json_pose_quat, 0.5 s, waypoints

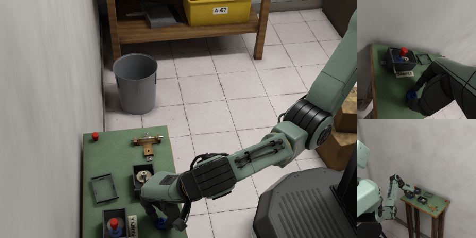R 701 240 23, 0 0 -100, 66 -75 0, 10, tips 19 36 149, 21 77 150, 8 53 90, -13 48 79. Base. Camera 784 837 932, -15 -70 -69, -98 21 0
{"arm": {"position": [0.701, 0.240, 0.023], "rotation": [0.000, 0.935, 0.355, -0.002], "gripper": 0.010, "thumb": [0.019, 0.036, 0.149], "index": [0.021, 0.077, 0.150], "middle": [0.008, 0.053, 0.090], "ring": [-0.013, 0.048, 0.079]}, "base": [0.000, 0.000, 0.000]}

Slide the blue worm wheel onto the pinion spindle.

{"arm": {"position": [0.702, 0.240, 0.024], "rotation": [0.002, 0.935, 0.355, 0.001], "gripper": 0.000, "thumb": [0.019, 0.044, 0.149], "index": [0.021, 0.071, 0.150], "middle": [0.008, 0.053, 0.088]}}
